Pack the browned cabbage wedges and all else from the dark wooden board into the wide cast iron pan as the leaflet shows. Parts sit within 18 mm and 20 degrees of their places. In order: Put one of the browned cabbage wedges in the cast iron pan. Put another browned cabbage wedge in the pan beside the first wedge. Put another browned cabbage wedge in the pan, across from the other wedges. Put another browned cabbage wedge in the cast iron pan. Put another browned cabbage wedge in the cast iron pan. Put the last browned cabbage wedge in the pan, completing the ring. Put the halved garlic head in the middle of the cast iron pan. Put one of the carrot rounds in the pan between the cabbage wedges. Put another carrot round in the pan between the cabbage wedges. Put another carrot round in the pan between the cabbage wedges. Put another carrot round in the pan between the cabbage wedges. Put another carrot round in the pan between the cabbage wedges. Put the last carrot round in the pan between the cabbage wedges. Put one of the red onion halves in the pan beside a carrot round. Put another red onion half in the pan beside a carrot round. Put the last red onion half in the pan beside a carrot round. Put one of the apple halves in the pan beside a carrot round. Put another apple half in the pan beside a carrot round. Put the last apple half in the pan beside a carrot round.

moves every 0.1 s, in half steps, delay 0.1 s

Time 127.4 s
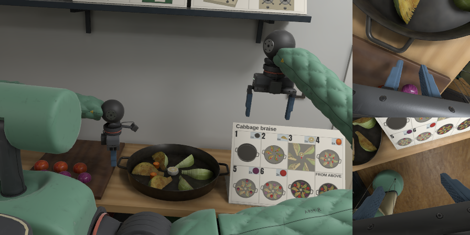C521 R578588481500600500600500491110e623590378 L444662525500600501514501401032e317588504

L407500441498520501500
L408500443498518501500
L408500443498518501500e419512453
L411506444498516501500
L419514449498512501500
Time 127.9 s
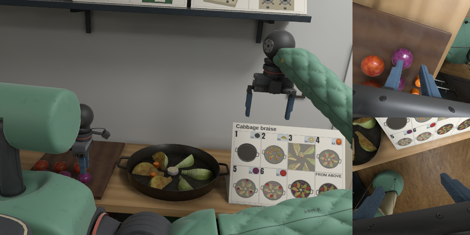C521 R578588481500600500600500491110e623590378 L419662509501600500497500400032e293591491

L438522460
L465528476500502500500
L487522491
hold
hold
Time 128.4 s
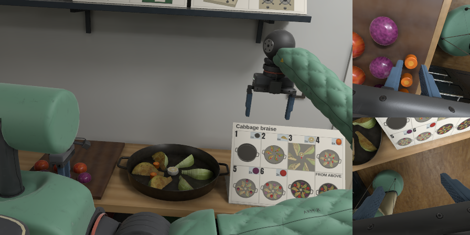C521 R578588481500600500600500491110e623591378 L409668502501600500493500400032e284596485

hold
hold
L497514499500500500505
L497528499e511508510
L499530498e509510511
